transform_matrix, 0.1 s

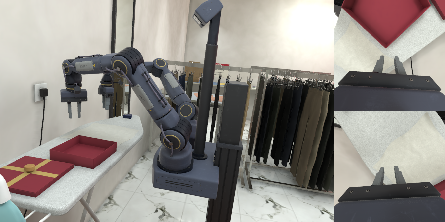R 552 -172 1002, 0 0 -100, -76 66 0, 29. L 550 151 1024, 2 -10 -99, 80 60 -4, 29. Base. Camera -74 1133 1339, 19 -96 -23, -97 -21 9
right matrix: -0.655 -0.755 -0.003 0.552 -0.755 0.655 0.002 -0.172 0.001 0.004 -1.000 1.002; gripper: 0.029
left matrix: -0.605 0.796 0.025 0.550 0.791 0.604 -0.100 0.151 -0.094 -0.041 -0.995 1.024; gripper: 0.029
base: 0.000 0.000 0.000

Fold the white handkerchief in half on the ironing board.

right matrix: -0.537 -0.844 -0.005 0.576 -0.844 0.537 0.001 -0.177 0.001 0.005 -1.000 0.986; gripper: 0.026
left matrix: -0.472 0.881 0.023 0.574 0.874 0.471 -0.121 0.121 -0.118 -0.037 -0.992 1.008; gripper: 0.026
